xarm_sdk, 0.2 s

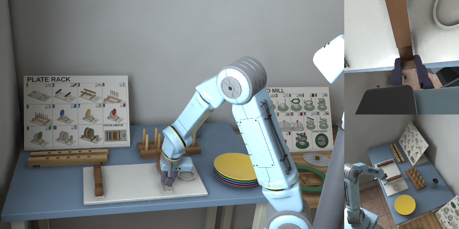R 492 -18 914, 28 -11 -95, -65 -76 -11, 23. Camera -153 886 1638, 52 -75 -40, -80 -59 6
arm.set_servo_cartesian([491.5, -17.6, 914.4, -173.7, -16.3, -42.2])
arm.set_gripper_position(273)

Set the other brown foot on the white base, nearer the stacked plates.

arm.set_servo_cartesian([490.7, -18.4, 911.4, -173.6, -16.2, -42.4])
arm.set_gripper_position(0)
